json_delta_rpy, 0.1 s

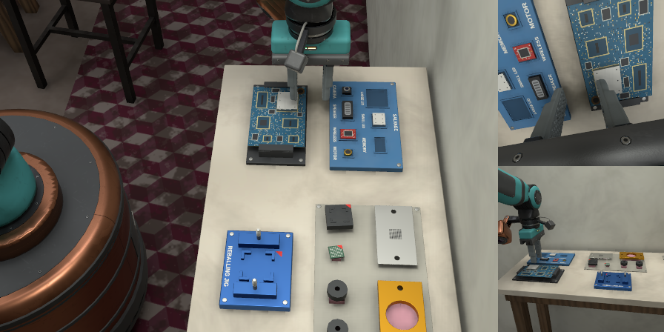R 666 237 51, 1 0 -100, -90 -43 0, 38. Camera 990 -457 799, -34 54 -77, 87 49 -5

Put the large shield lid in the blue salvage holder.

{"arm": {"position": {"x": -4.3, "y": -2.4, "z": -1.2}}}
